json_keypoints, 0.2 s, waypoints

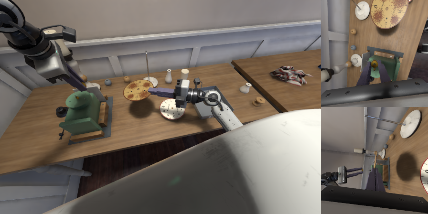R 480 -119 174, 62 78 -13, -9 -9 -99, 1. L 555 146 240, 30 -2 -95, -95 -13 -30, 25. Base. Head -22 54. Camera 138 -27 533, 54 -22 -81, -37 -93 0
{"right": {"points": [405.6, -212.6, 189.8, 480.5, -118.4, 184.7, 478.6, -120.3, 164.2]}, "left": {"points": [518.7, 148.4, 354.4, 533.9, 143.2, 233.4, 576.7, 149.1, 246.9]}, "base": [0.0, 0.0, 0.000], "head": [-0.383, 0.944]}

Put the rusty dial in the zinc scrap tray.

{"right": {"points": [384.4, -272.2, 188.4, 463.9, -182.3, 178.7, 461.6, -184.6, 159.0]}, "left": {"points": [518.4, 148.6, 355.0, 545.4, 145.1, 237.7, 564.7, 147.8, 243.9]}}
